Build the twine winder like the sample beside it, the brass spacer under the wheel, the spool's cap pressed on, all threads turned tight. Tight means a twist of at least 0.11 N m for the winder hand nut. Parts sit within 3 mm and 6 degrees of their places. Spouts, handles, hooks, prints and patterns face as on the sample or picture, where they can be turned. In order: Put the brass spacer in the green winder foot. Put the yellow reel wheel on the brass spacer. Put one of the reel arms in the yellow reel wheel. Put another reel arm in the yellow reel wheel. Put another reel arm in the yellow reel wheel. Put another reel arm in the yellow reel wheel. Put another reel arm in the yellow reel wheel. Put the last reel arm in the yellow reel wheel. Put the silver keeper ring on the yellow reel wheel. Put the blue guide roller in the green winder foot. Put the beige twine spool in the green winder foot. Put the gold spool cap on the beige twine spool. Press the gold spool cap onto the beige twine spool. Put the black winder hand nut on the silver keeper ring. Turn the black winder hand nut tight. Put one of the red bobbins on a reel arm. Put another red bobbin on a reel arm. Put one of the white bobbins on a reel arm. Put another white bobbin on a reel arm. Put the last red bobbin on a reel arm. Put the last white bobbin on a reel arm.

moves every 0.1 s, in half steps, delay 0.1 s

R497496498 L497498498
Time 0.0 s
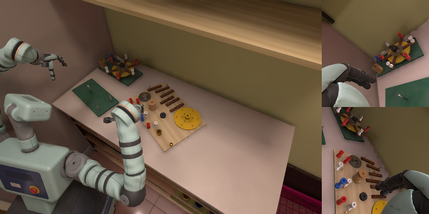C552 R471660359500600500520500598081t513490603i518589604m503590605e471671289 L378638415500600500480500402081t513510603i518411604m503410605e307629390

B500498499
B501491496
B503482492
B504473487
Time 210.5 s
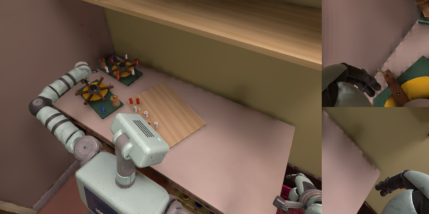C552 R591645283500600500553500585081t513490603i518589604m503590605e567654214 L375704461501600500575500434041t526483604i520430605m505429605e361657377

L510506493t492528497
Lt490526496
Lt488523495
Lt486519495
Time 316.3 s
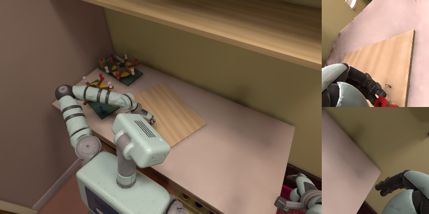C552 R592645283500600500553500585081t513490603i518589604m503590605e567654214 L477716390500600500401500512014t512473604i521447606m505447605e382657396

hold
Lt501492498i499505499m500504499
Li499505498
hold
hold
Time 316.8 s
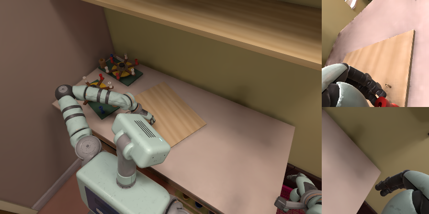C552 R592645283500600500553500585081t513490603i518589604m503590605e567654214 L477716390500600500401500512014t512474604i521447606m505447606e382657396

hold
L498496499
L497490500
L493480502500498500500
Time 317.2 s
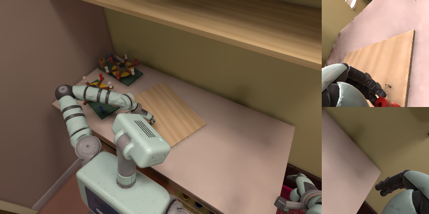C552 R592645283500600500553500585081t513490603i518589604m503590605e567654214 L477716390500600500401500512014t512474604i521447605m505447606e382657396

L486470505500496500500
L464466515500490500500
L438468529500482500500
L417474540500476500500
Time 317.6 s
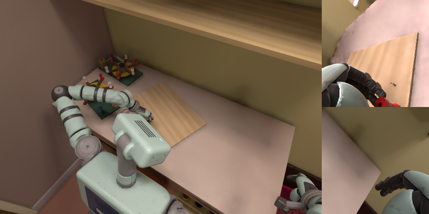C552 R592645283499600500553500585081t513490603i518589604m503590605e567654214 L473711392500600500400500508014t512474604i521447605m505447606e377656393

L407480548500472500500t502490498m500505498
L403482550502470501500t502489497i499506499
L402482551502470501500t502488496
L402482551499472502500e452510431
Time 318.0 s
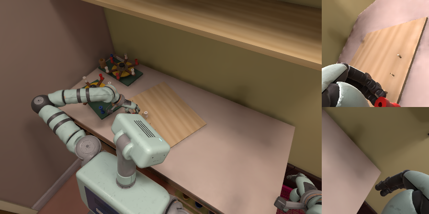C552 R591645283500600500553500585081t513490603i518589604m503590605e567654214 L453706402501600501401501487014t513474605i521447605m506447606e361656376

L400482550499472502500i498507498e460514437
L400482550502470501500m499506498
L399482552500470503500
L402482551499470502500
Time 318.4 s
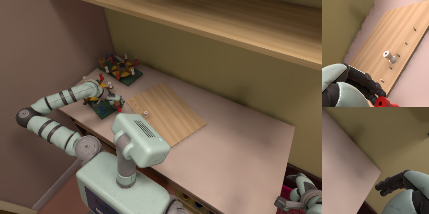C552 R591645283500600500553500585081t513490603i518589604m503590605e567654214 L432702413501600501406501465014t513473604i520447606m505447606e352658361

L402484551500470500500
L400484553502470501500e491506476
L402482551500470503500e495506484
L402482551500470503500e497502490
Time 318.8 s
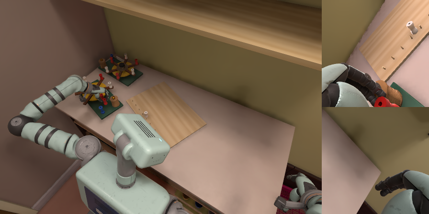C552 R591645283500600500553500585081t513490603i518589604m503590605e567654214 L409699424501600500416501445013t513473604i520447606m505448605e349659352

L402482551502470501500
L402480551502470501500
L400482550500470503500
L402482551500470503500
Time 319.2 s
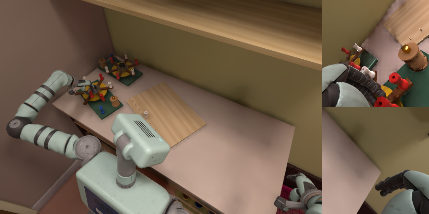C552 R591645283500600500553500585081t513490603i518589604m503590605e567654214 L388695435501600500431501428013t513473604i520447606m505448605e348658351

L404484551502470501500e506500525
L416486545502474501500t500489497i499508497m500504498
L431490536500478503500
L452496524500484503500
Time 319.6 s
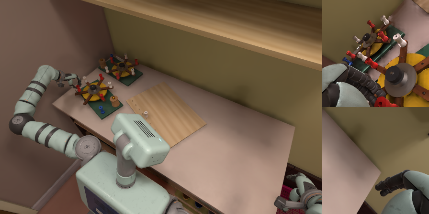C552 R591645283500600500553500585081t513490603i518589604m503590605e567654214 L369693445501600500446501416013t513473604i520447606m505448605e350658355

L472502517502490501500
L487502508
hold
hold
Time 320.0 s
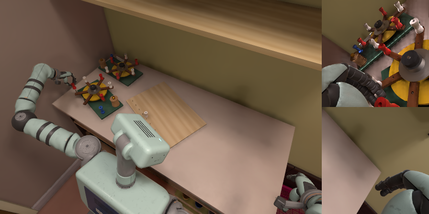C552 R591645283500600500553500585081t513490603i518589604m503590605e567654214 L359693450501600500455501411014t512474604i520448605m505448605e351657358

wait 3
L501496498
hold
hold
L498506496
L498516493
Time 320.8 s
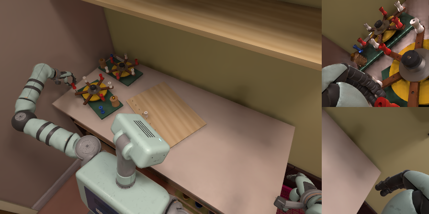C552 R591645283500600500553500585081t513490603i518589604m503590605e567654214 L360693450500600501455501411014t512474604i520448605m505448605e351657358

L498516496500500497500
L500516497
L500522497500500500500
L500530497
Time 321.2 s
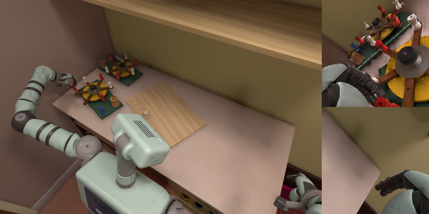C552 R591645283500600500553500585081t513490603i518589604m503590605e567654214 L359697449501600500455501411014t512474604i520448605m505448605e350658357

L498526499
L498518499
L500508497
hold
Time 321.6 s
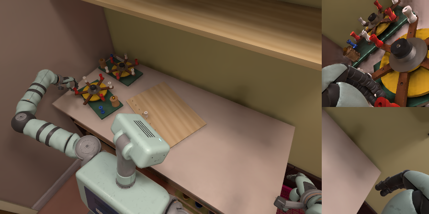C552 R591645283500600500553500585081t513490603i518589604m503590605e567654214 L359703449501600500455501411014t512474604i520448605m505448605e350659357

hold
Lt501491498i499505499m500503499
Lt500497500i500502500m500501500
Lt500501500i500499500m500499500
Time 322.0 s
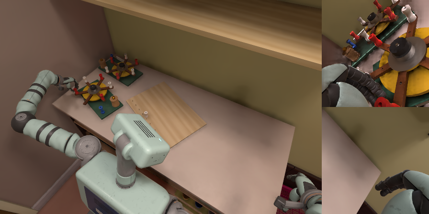C552 R591645283500600500553500585081t513490603i518589604m503590605e567654214 L359704449501600500455501411014t512474605i520447605m505448605e350659357

Lt500501500i500499500m500499500
L501498498t500502500i500498500m500498500
Lt500502500i500498500m500498500
Lt500505500i500495500m500494500
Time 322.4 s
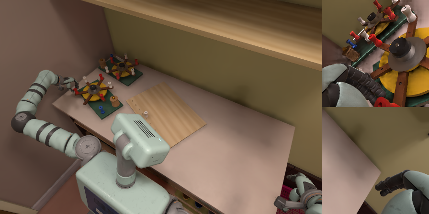C552 R591645283500600500553500585081t513490603i518589604m503590605e567654214 L359704449501600500455501411018t512476605i521446606m505446606e350659357

Lt500507500i500493500m500493500
hold
hold
Li499499500m501499500
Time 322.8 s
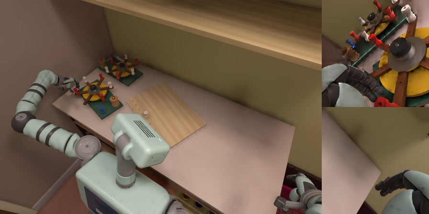C552 R591645283500600500553500585081t513490603i518589604m503590605e567654214 L359704449501600500455501411032t512483605i521439606m505439606e350659357

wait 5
L500494497
L505482496
L516472492500498500500
L540472483500494500500
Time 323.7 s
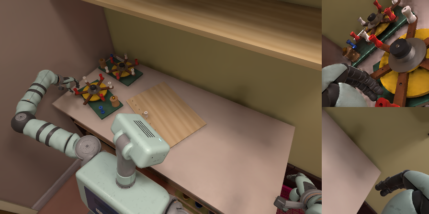C552 R591645283500600500553500585081t513490603i518589604m503590605e567654214 L360702449501600500455501411032t512483605i520438606m506439606e350658356

L568476473500490500500e495492476
L588486466500488500500
L602494461500486500500
L607496460500486500500
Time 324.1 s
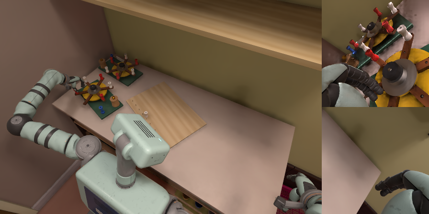C552 R591645283500600500553500585081t513490603i518589604m503590605e567654214 L374698444500600500461501408032t512483605i520438606m506439606e349656352

L607498460500486497500e508482503
L607498460500486497500e509488514
L607498460498486499500e514488528
L608500459498486499500e516490542
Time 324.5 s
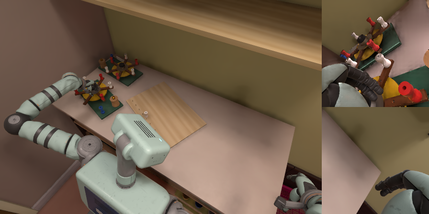C552 R591645283500600500553500585081t513490603i518589604m503590605e567654214 L398698436500600501472501404032t512483605i520438606m506439606e351651351

L606498459498486499500e521496556
L604498461500484497500e529504572
L607500460500484497500e540516587
L607498460498486499500
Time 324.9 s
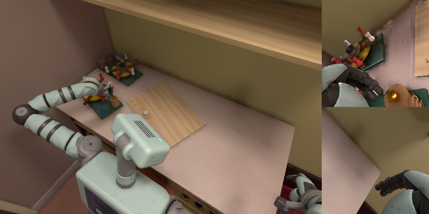C552 R591645283500600500553500585081t513490603i518589604m503590605e567654214 L422699428499600500483500401032t512483605i520438606m506439606e355650363

L606498462498486499500
L606498462501486498500
L604498461500484500500e610532607
L606498459500484500500e623512590
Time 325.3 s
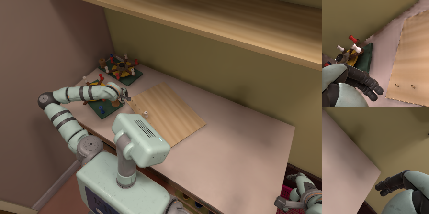C552 R591645283500600500553500585081t513490603i518589604m503590605e567654215 L447699420500600500494500400032t512483605i520438606m506439606e370658387

L602502461500486500500
L582518467500488500500
L561532476501492498500
L532534487501496498500
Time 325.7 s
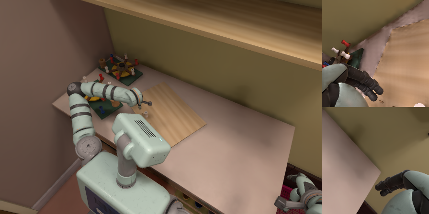C552 R592645283500600500553500585081t513490603i518589604m503590605e567654214 L469701412499600500504500400032t512483605i520438606m506439606e396659403

L509528494
L498516499
L496504499498500499500
hold
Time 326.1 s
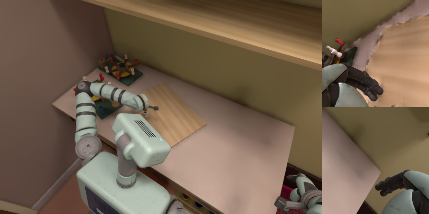C552 R592645283500600500553500585081t513490603i518589604m503590605e567654214 L473707410499600500506500400032t512483605i520438606m506439606e402661405

hold
hold
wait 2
L496496499
hold
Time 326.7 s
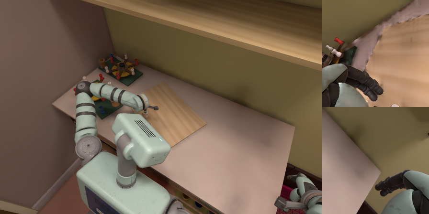C552 R592645283500600500553500585081t513490603i518589604m503590605e567654214 L473707410500600500506500400032t512483605i520438606m506439606e402661405

hold
L497498500
hold
L498502499
L498512499
L498522499
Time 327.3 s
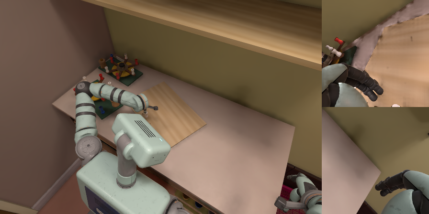C552 R592645283500600500553500585081t513490603i518589604m503590605e567654214 L473708410500600500506500400032t512483605i520438606m506439606e402661405

L497530498
L497530498
L498522499
L498512499501500498500
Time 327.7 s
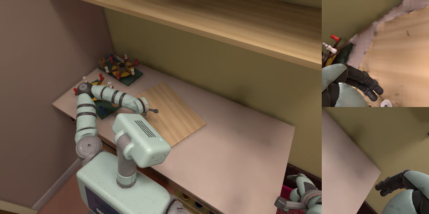C552 R592645283500600500553500585081t513490603i518589604m503590605e567654214 L473714410499600500506500400032t512483605i520438606m506439606e402665406

hold
hold
hold
Lt501493500i500507500m500506500
Lt501487500i500512500m500512500
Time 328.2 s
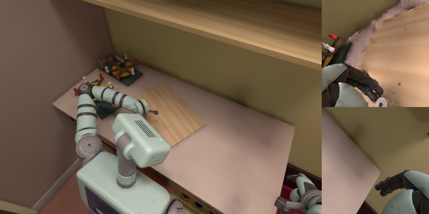C552 R592645283500600500553500585081t513490603i518589604m503590605e567654214 L473716410500600500506500400032t512483605i520438606m506439606e402666406

Lt501494499i500503499m500503499
Lt501491497i500504498m499504498
Lt500498499i500503499m500502499
Lt500495499i500506499m500505499
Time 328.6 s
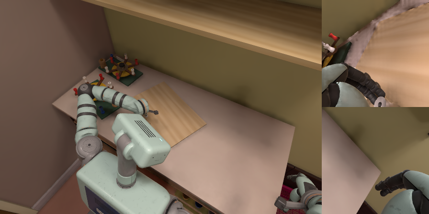C552 R592645283500600500553500585081t513490603i518589604m503590605e567654214 L473716410500600500506500400017t513475604i520445605m506445605e402666406

Lt500491498i499507499m500507498
Lt501488497i499506499
hold
hold
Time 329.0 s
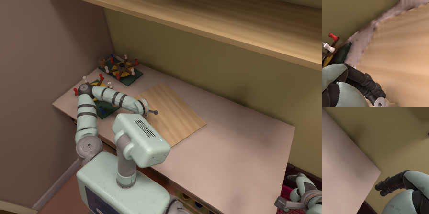C552 R592645283500600500553500585081t513490603i518589604m503590605e567654214 L473716410500600500506500400014t513474604i520449605m506447605e402666406

hold
hold
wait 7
L497494500
L496484499
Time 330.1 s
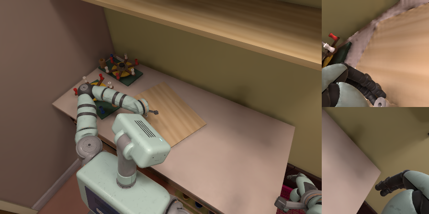C552 R592645283500600500553500585081t513490603i518589604m503590605e567654214 L473716410500600500506500400014t513474604i520448605m506447605e402666406

L493472500500498500500
L474464505500492500500
L446460512500484500500
L421464516500478500500
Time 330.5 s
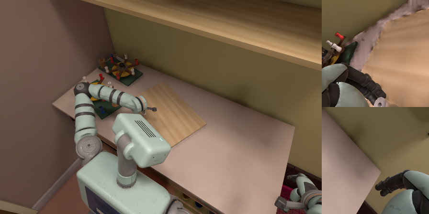C552 R592645283499600500553500585081t513490603i518589604m503590605e567654214 L469710411500600500511500401014t513474604i520448605m506447605e400662405

L400472520500472500500
L390476523500468500500
L388478523500468500500
L386478525499468502500
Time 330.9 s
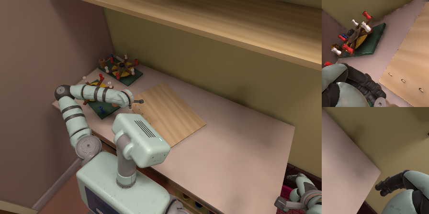C552 R591645283500600500553500585081t513490603i518589604m503590605e567654214 L447704416501600500532500405014t513474604i520448605m506447605e382657396

L386478525500468503500
L386480525500466503500
L385480524499466502500
L385478524500468500500
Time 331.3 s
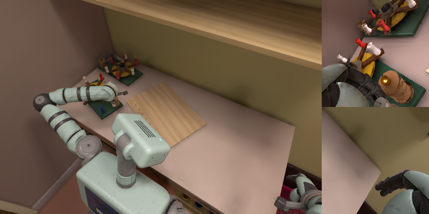C552 R591645283500600500553500585081t513490603i518589604m503590605e567654214 L425700420500600500552500414014t513474604i520448605m506447605e365655381

L386478525502468501500
L388478523500466503500i499506498
L388480523500466503500
L396482522502470501500
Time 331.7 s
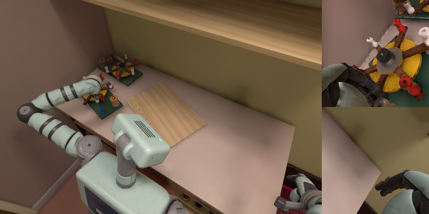C552 R591645283500600500553500585081t513490603i518589604m503590605e567654214 L397696426501600500574499432014t513474604i520449605m506447605e355653365

L408484519502474501500e488502473
L429488514502480501500
L453492510499486502500
L474496505
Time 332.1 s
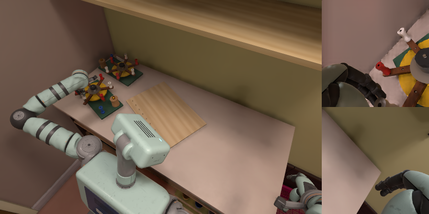C552 R591645283500600500553500585081t513490603i518589604m503590605e567654214 L381693429501600500584500445014t513474604i520449605m506447605e352653358

L489498502502498501500
L498498499
hold
hold
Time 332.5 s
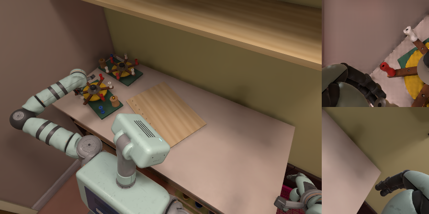C552 R591645283500600500553500585081t513490603i518589604m503590605e567654214 L377693430500600500585500448014t513474604i520449605m506447605e352653357

hold
hold
L501498498
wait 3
L500506497
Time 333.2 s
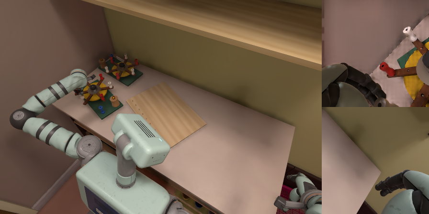C552 R591645283500600500553500585081t513490603i518589604m503590605e567654214 L378693430500600500585500448014t513474604i520449605m506447605e352653357

L501514498502500501500
L500516500
L498516499
L498522499
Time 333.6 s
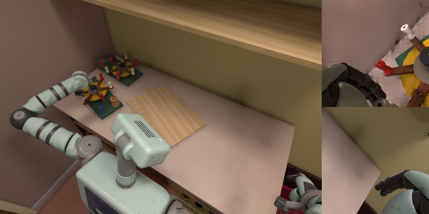C552 R591645283500600500553500585081t513490603i518589604m503590605e567654214 L378697430499600501585501448014t513474604i520449605m506447605e352653358

L500530497
L500528497
L498518499
L498508499
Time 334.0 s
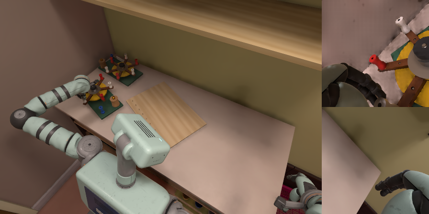C552 R591645283500600500553500585081t513490603i518589604m503590605e567654214 L378703430499600501585501448014t513474604i520449605m506447605e352653358

hold
hold
L497496498
hold
L496498499
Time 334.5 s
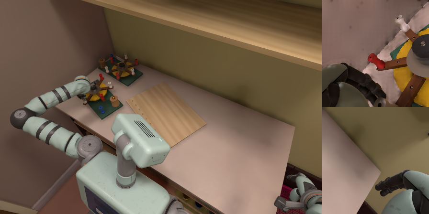C552 R591645283500600500553500585081t513490603i518589604m503590605e567654214 L378704430500600501585501448014t513474604i520449605m506447605e352653358

Le498508503
hold
L498496499
hold
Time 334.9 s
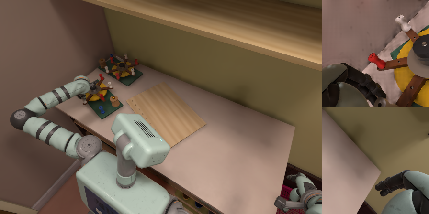C552 R591645283500600500553500585081t513490603i518589604m503590605e567654214 L377704430500600501585501448014t513474604i520449605m506447605e352654358

hold
L501498498
hold
hold
